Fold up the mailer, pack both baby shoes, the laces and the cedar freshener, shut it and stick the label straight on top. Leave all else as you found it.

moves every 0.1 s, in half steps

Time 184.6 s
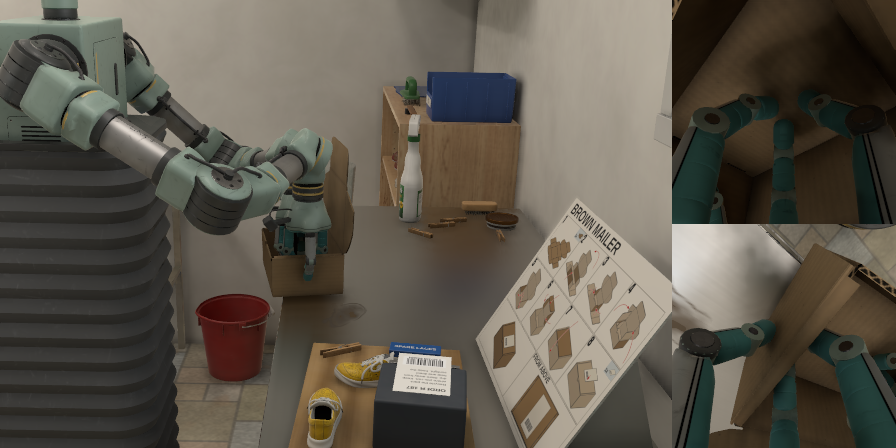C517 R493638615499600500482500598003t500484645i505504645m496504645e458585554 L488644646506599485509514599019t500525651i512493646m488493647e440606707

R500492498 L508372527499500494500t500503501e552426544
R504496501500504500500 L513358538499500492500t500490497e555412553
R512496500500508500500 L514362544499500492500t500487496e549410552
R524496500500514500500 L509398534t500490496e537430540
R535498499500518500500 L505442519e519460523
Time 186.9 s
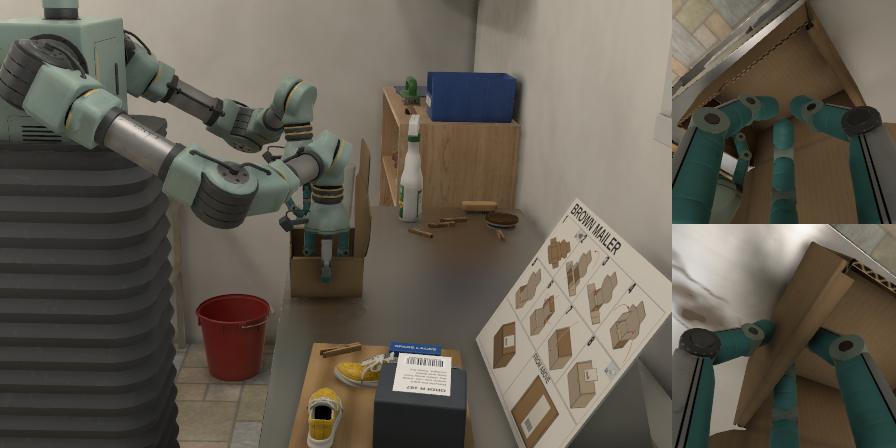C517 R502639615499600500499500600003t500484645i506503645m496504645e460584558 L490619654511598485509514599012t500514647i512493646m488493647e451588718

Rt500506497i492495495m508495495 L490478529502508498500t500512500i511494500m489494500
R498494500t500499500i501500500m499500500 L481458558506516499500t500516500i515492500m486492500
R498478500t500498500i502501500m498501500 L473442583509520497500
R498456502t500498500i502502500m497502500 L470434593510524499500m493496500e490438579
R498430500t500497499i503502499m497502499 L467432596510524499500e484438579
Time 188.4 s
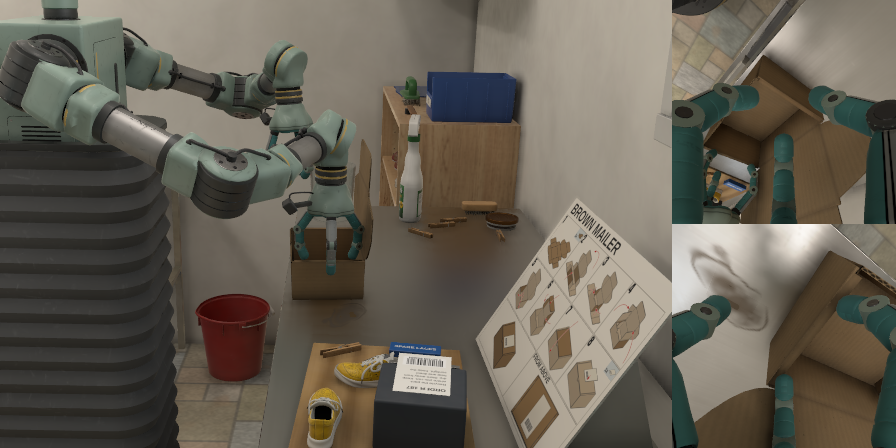C517 R503628608500600501494499600090t500446647i546526646m455526646e461578552 L483603676509599491529506595046t500531647i527485646m473484647e447572738

R496526497
R497512495i500501501m500501501
R497498495
R497494495m500501502
R496498497i499501502
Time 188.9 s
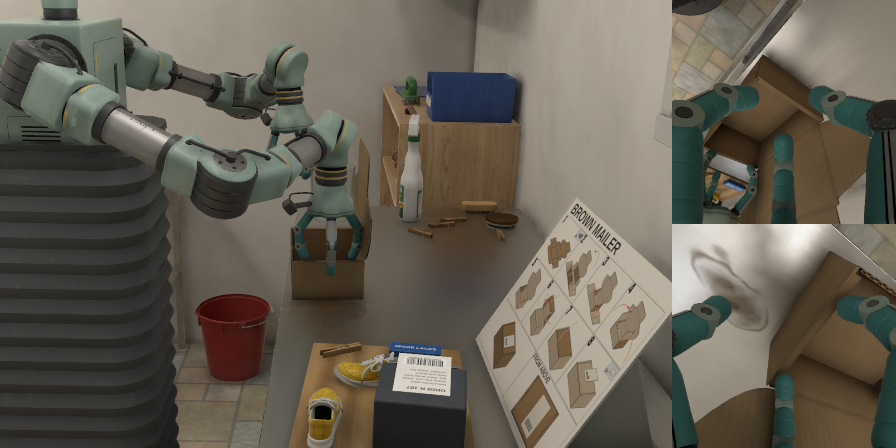C517 R504628608500600501494499600090t500447647i546527646m455526646e461578551 L484603676509599491529506595046t500531647i527485646m473484647e448572738

R494514499i499501501
R494530499
R494534499i499500500m498501501
Rm498501501
hold
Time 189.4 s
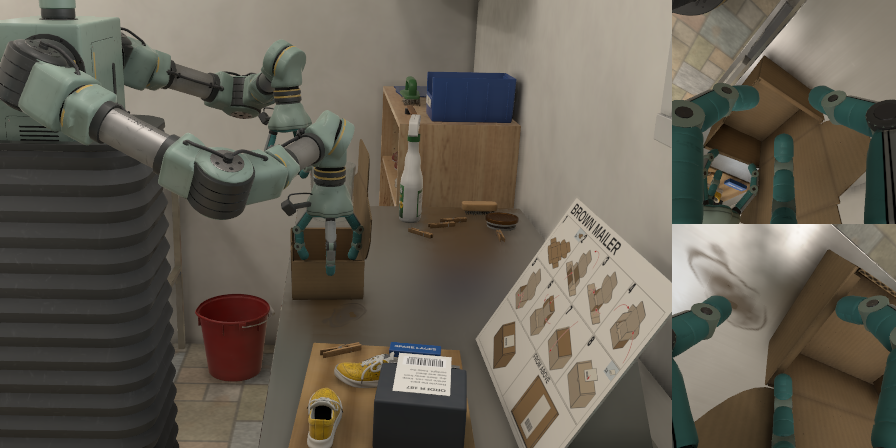C517 R503629608501600502494498600089t500447647i546526646m454525646e461578552 L483603676509599491529506595046t500531647i527485646m473484647e448572738

R497528495i500501501
R497508495
R493482491496498501500m498503501
R481454475500492498500i499501502
R468424455507482491500m498502501
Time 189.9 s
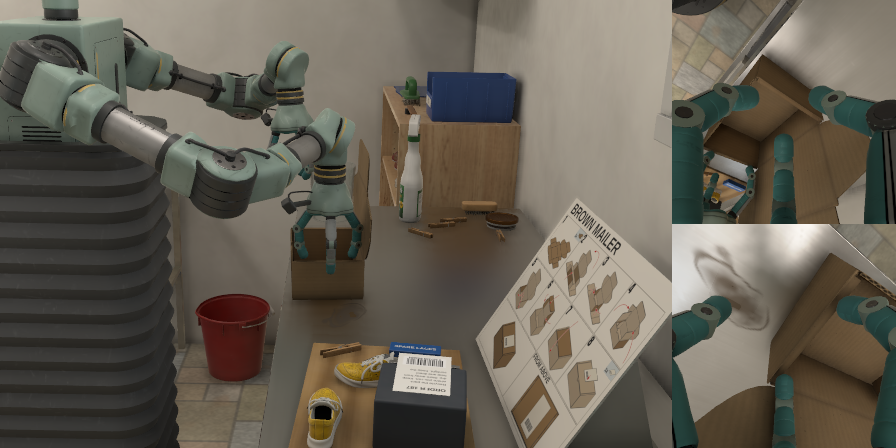C517 R503626606501600502492498600091t500447647i546527647m453528647e461577550 L484604676509599491529506595046t500531647i527485646m473484647e448572738

R450400430516470484500i500499500m499500500e464472391
R436398414521464481500m501499500
R446424427518470485500i500500499m501499499
hold
R488484484505492497500
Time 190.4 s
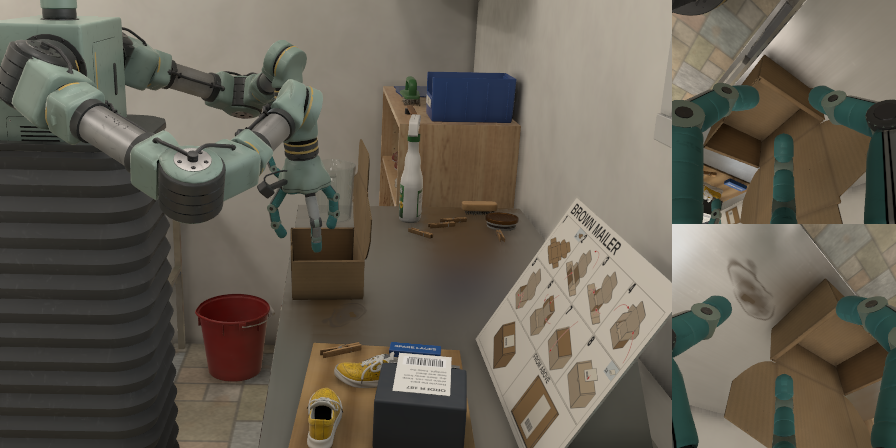C517 R494611594509599514473489596090t500447647i546527647m454527647e453573529 L483603676509599491529505595046t500531647i527485646m473484647e447572738

hold
hold
hold
hold
L494496499
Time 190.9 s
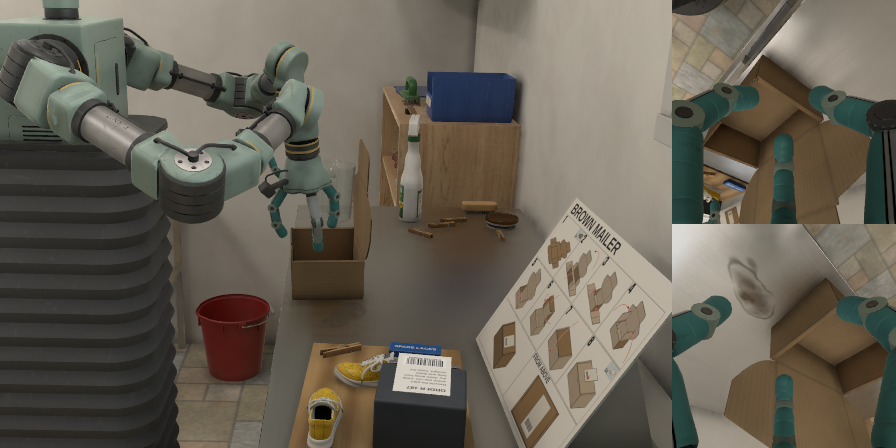C517 R495611594509599514473489596090t500447647i546527646m454527647e452573529 L484603676509599491529506595046t500531647i527485646m473484647e447572738

R494496497 L494496499
hold
hold
hold
R509496467t500504500i496498500m504498500 L475484547495500495500
R520496432498498500500t500512500i490494500m510494500 L450472592491500491500e418504589
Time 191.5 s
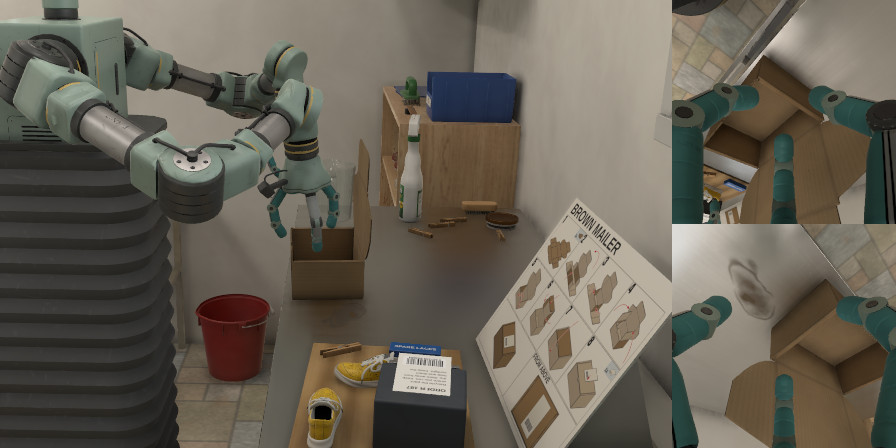C517 R495611593509599514473489596089t500448647i545527646m454527647e452572528 L483603677509599491529506595046t500531647i527485646m473484647e447572739

R534496396496494501500i490494500m510494500 L429462635486498488500e375500621
R538498378491490503500t500512500i490494500m510494500 L419460650486498486500e350498625
R542502369489486506500t500512500i490494500m510494500 L418458654486498486500e332486621
R541510371487484506500t500505500i496498500m504497500 L423460648486500488500e324474607
R536518392487486506500t500508498i490494498m510494498 L437466624489500490500e344462586
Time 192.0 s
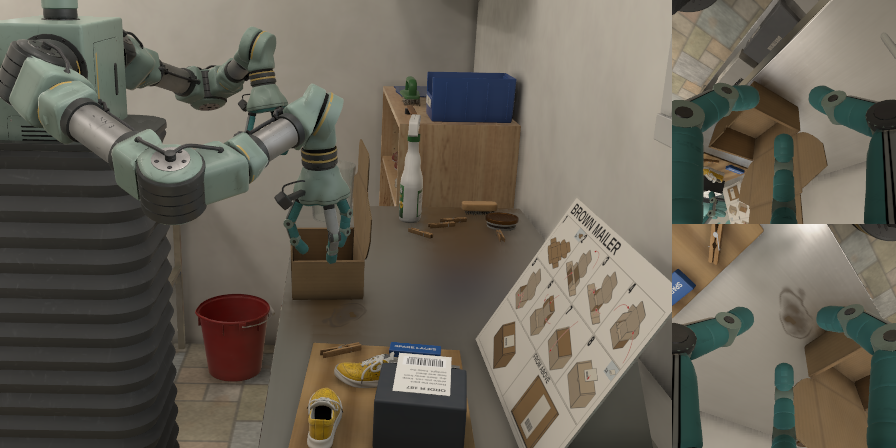C517 R502611571506599510467493594056t500466647i531518647m468518647e447571521 L469596704518597481529513595046t500531647i527485646m473484647e417570763

R526526421489488504500t500503500i498498500m503498500 L451472596491500493500
R518532444491490505500t500503500i496498500m504498500 L463478571495500493500
R513534453493492503500t500510498i489494497m511494497 L467480562495500493500
R512536457493492503500t500501500i499499500m501499500 L469482558495500493500
R512560459493492503500 L475486543e434462521
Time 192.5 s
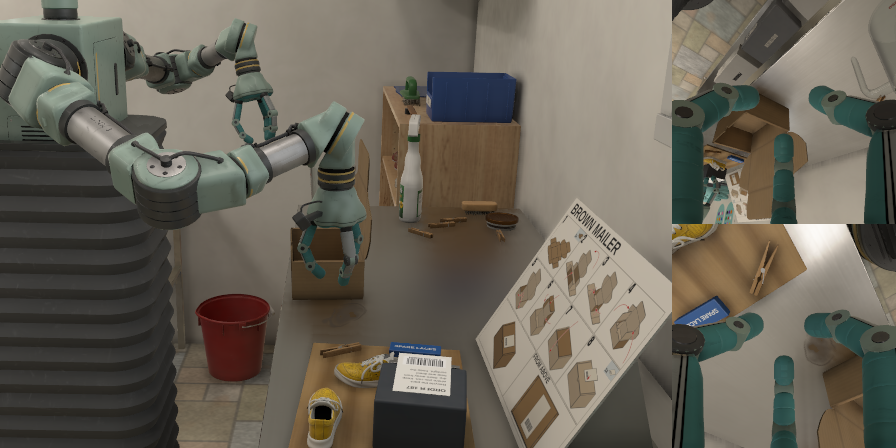C517 R507617559502600505461496592038t500473646i523514645m477513645e446573521 L461592719523595477530516594046t500531647i527485646m473484647e394562773

R512588461491490505500t500495501m495503502 L484490526
R508602471491490503500e495562536
R505596481e493560533
R502566488
R499536494
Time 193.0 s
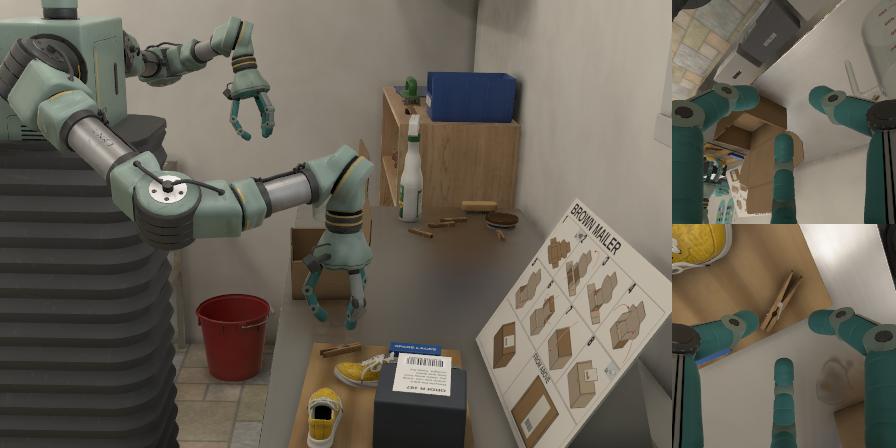C517 R509635553500600500456500590046t500469646i527515646m473516647e444583525 L460591723524594475530517594046t500531647i527485646m473484647e389558774

R496512497500500500500 L494498499
hold
hold
hold
hold
hold
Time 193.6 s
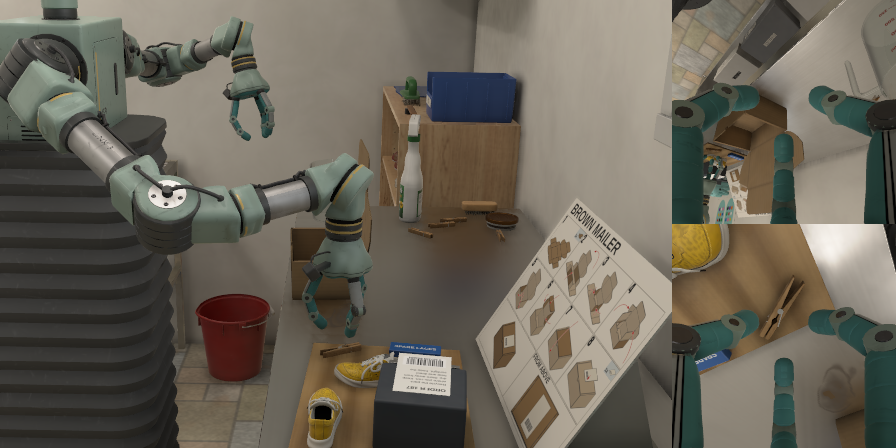C517 R509637553500600500456500590046t500469646i527515646m473516647e444584526 L459591723524594475530517594046t500531647i527485646m473484647e389558774

R500498498 L496500499
hold
hold
hold
R496520499
R494542499498498498500
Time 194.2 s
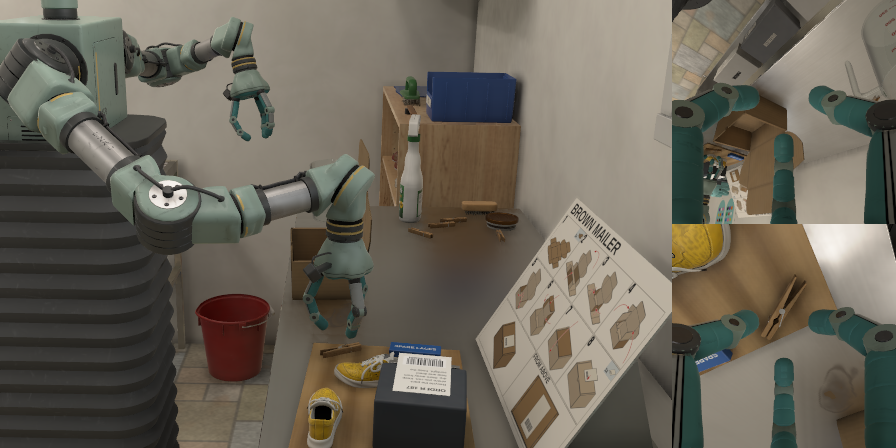C517 R510638552500600500456500590046t500469646i527515646m473516647e444584526 L459591723524594475530517594046t500531647i527485646m473484647e389559774

R492558499
R494554499
R494536499
R496518499500500500500
hold
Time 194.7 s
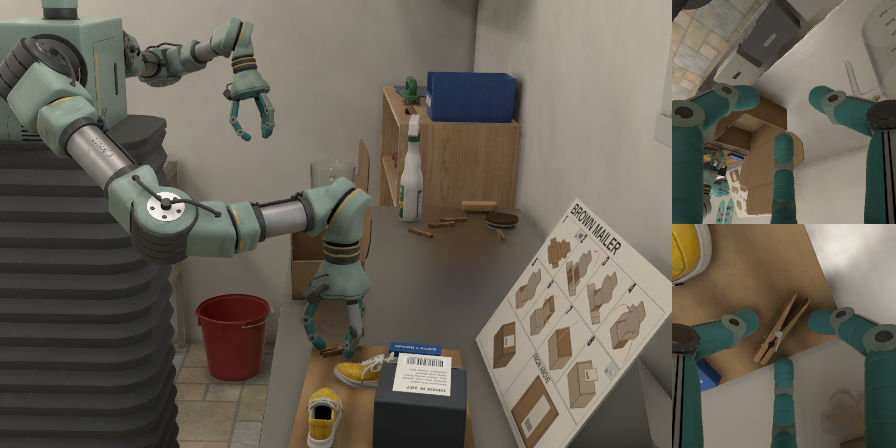C517 R509646553500600500455501589046t500469646i527515646m473516647e442588528 L459591723524594475530517594046t500531647i527485646m473484647e389559774

hold
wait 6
Rt500504500i497498500m504497500
hold
Rt500504500i497498500m505497500
Rt500504501i497498501m505497500
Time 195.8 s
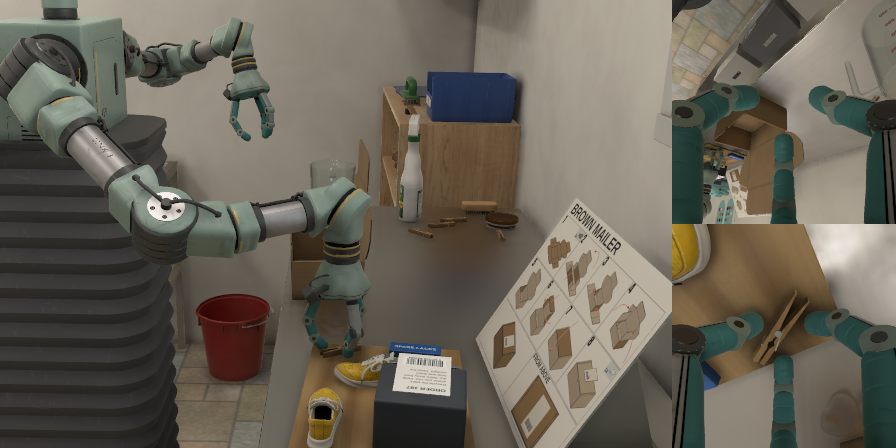C517 R509646553500600500455500589039t500473646i524513646m476514647e442588528 L459591723524594475530517594046t500531647i527485646m473484647e389559774

Rt500504501i497498501m505498500
Rt500505500i496498500m505497499
Rt500506500i495498500m506497500
Rt500506500i495498500m505497500
Rt500506500i495497500m504498500
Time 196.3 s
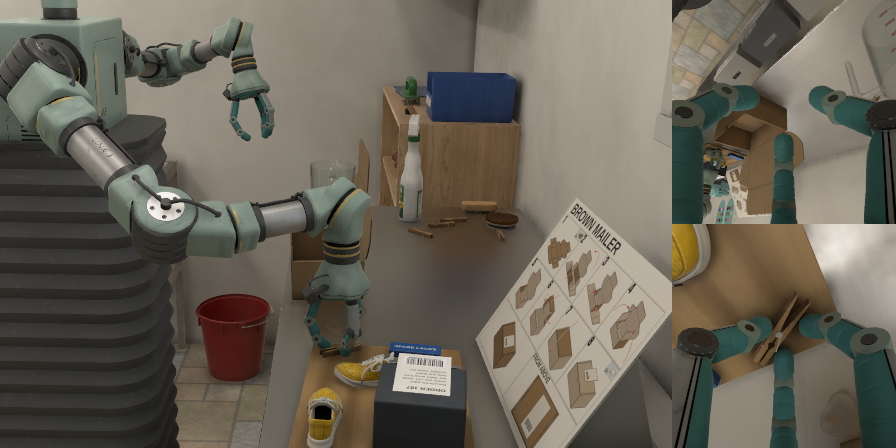C517 R509646553500600500455500589027t500480647i519511647m481511647e442588528 L459591723524594475530517594046t500531647i527485646m473484647e389559774

Rt500506500i495497500m505497500 L498498500
Rt500506500i495497500m506497500
Rt500501499i497498499m506497499
Rt500500499i500499499m507496499
Rm507495499
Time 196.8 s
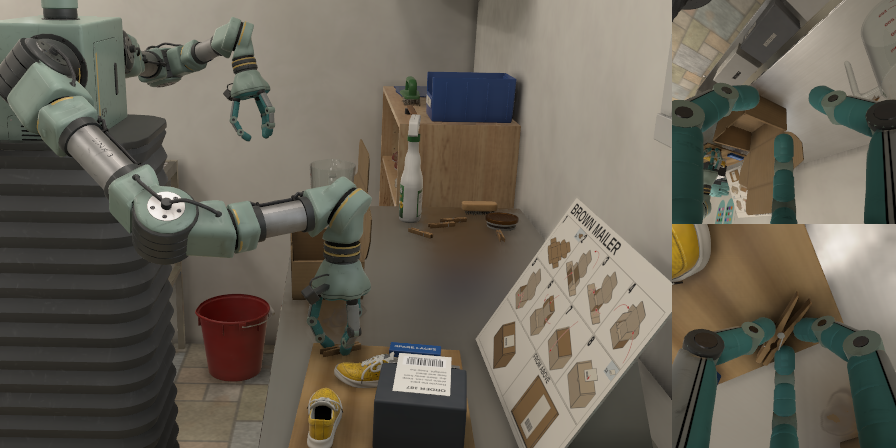C517 R509646553500600500455500589018t500483647i515509647m486509648e442588528 L460591723524594475530517594046t500531647i527485646m473484647e390559774

Rm506496499
Rt500503499i499499499m503497498
Rt500506498i494496498m506496496
Rt500510496i490494495m509494494
Rt500511495i489493495m511493494
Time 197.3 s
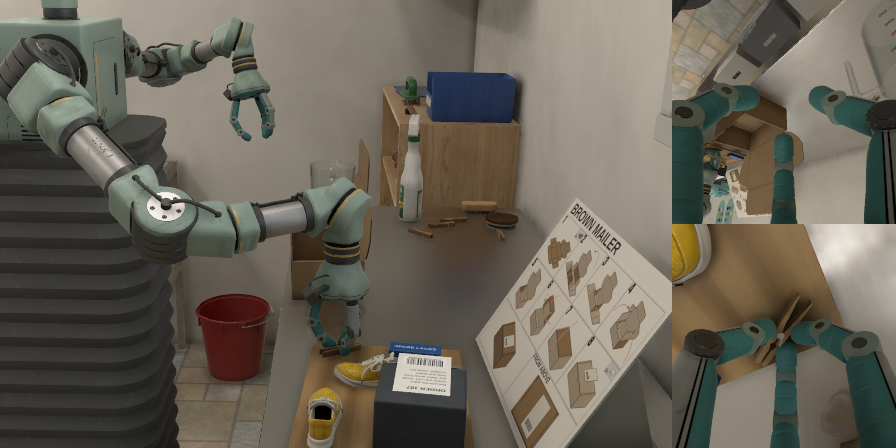C517 R509646552500600500455500589011t500484647i510508645m492508645e442588528 L460591723524594475530517594046t500531647i527485646m473484647e390559774

Ri493493496m507493496
R496494499i498494498m503492497
R496484499i500494498
R494474513i496495497m506493496
R488466537
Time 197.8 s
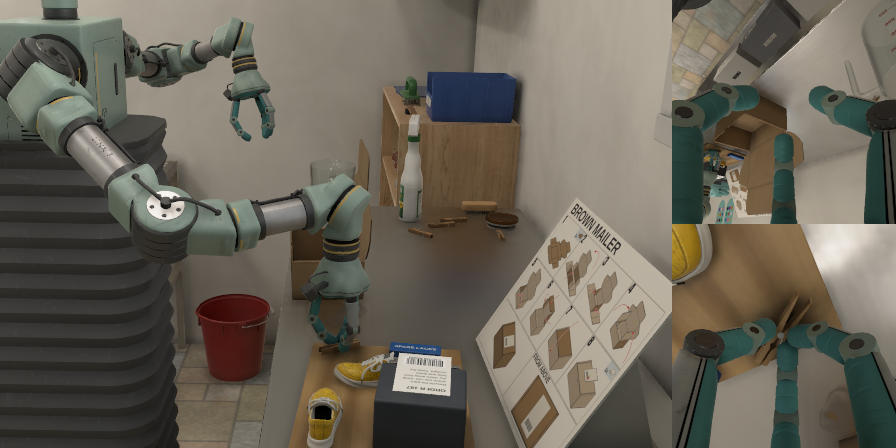C517 R508645553500600500455500589008t500484647i508507644m494507645e442588527 L460591723524594475530517594046t500531647i527485646m473484647e390559774

R480468566
R473474587
R469484602
R465494612
R465504610500502500500
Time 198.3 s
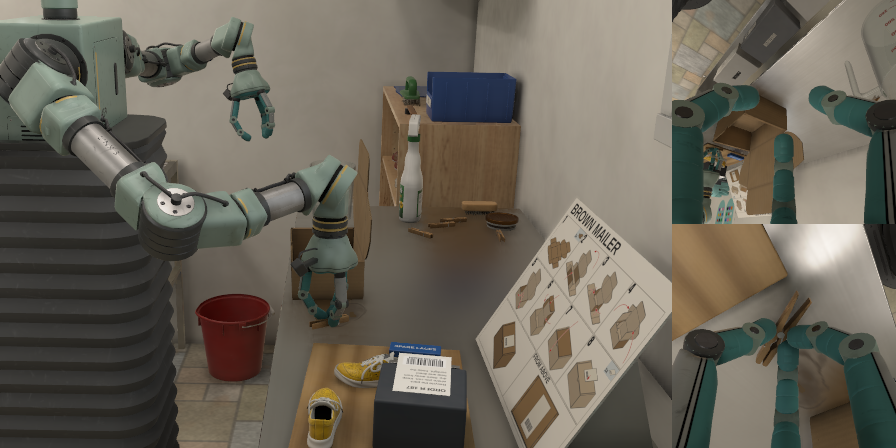C517 R503641571500600499455501589008t500484647i508507644m494507645e445588530 L460591723524594475530517594046t500531647i527485646m473484647e390559774

R468512604e517524551
R473520589
R477526571502500500500
R483530548
R488528527
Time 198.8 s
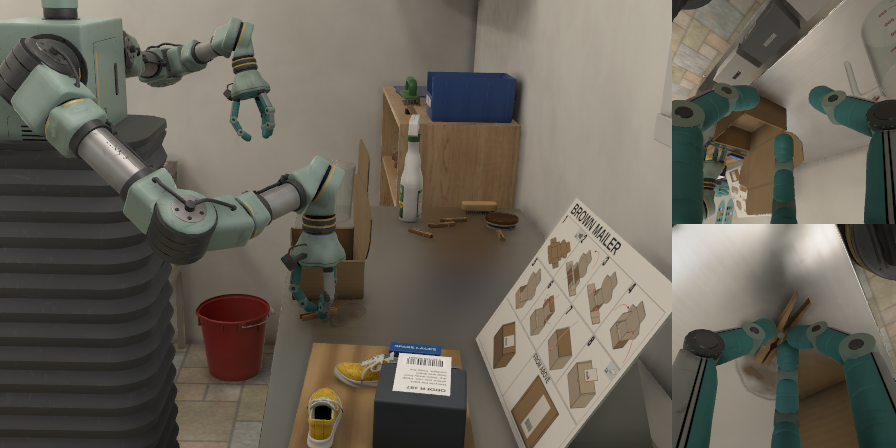C517 R499645586500600499455501590008t500484647i508507644m494507645e447592539 L460591723524594475530517594046t500531647i527485646m473484647e390559774

R494524511
hold
hold
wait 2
Rt500508496i498496498m504494497
Rt500502498i503499500m497498499
